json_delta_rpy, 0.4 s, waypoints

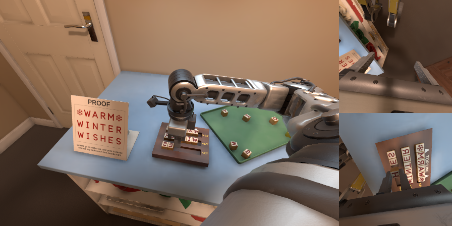R 327 -256 72, 0 0 -100, 66 -75 0, 21. L 283 189 277, 0 0 -100, 0 100 0, 110. Base. Head -37 43. Camera 106 -50 474, 58 -44 -68, -61 -79 0

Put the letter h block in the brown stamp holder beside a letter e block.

{"right": {"position": {"x": -0.1, "y": 0.0, "z": -12.7}, "grip": 0.11}, "left": {"position": {"x": -0.9, "y": 0.5, "z": 0.1}}}
